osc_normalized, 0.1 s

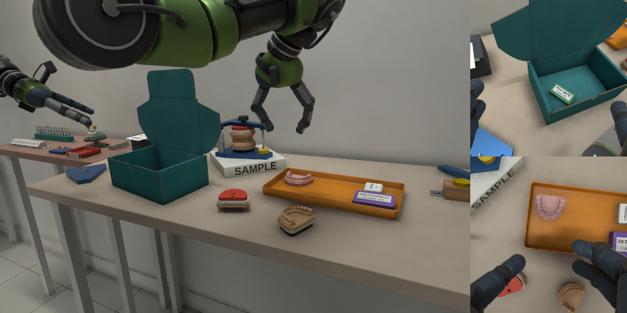R 396 -401 167, 27 -9 -96, -20 -98 4, 48, tips 0 -33 145, 12 32 147, -12 32 146. L 441 87 189, 46 -68 -57, -83 -56 0, 126, tips 0 75 145, 12 -74 147, -12 -74 147. Base. Camera -229 -404 287, 94 17 -29, 16 -99 -6

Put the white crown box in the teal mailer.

[0.010, -0.142, -0.055, 0.011, -0.004, -0.026, 0.23, 0.000, 0.000, 0.000, 0.000, 0.000, 0.000, 0.000, 0.000, 0.000, 0.000, 0.000, 0.000, 0.000, 0.000, 0.000, -1.00, 0.000, 0.000, 0.000, 0.000, 0.000, 0.000, 0.000, 0.000, 0.000, 0.000, 0.000, 0.000]
